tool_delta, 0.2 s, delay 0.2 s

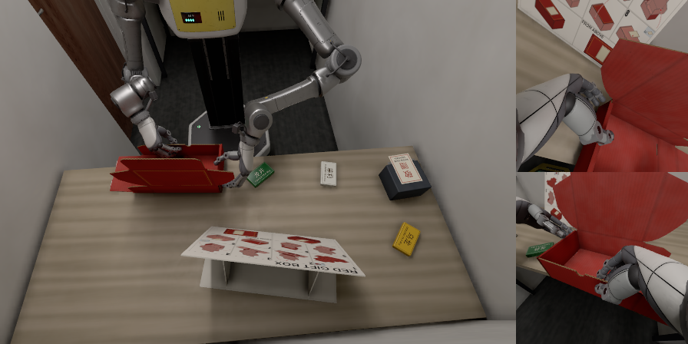R -310 831 567, 55 83 13, 10 9 -99, 0, tips 18 46 132, 26 60 134, 6 59 134, -11 58 131. L -130 811 443, -82 57 -9, -43 -50 75, 63, tips 12 -11 134, 25 -90 135, 7 -90 135, -11 -90 131. Base. Camera 899, -1 88 48, 100 1 0

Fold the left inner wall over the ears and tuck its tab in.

R500500500500500500500t499534480i495479489m500491496r500495498 L521485510465497540494t500498500i500502500m500502500r500501500 B500500500
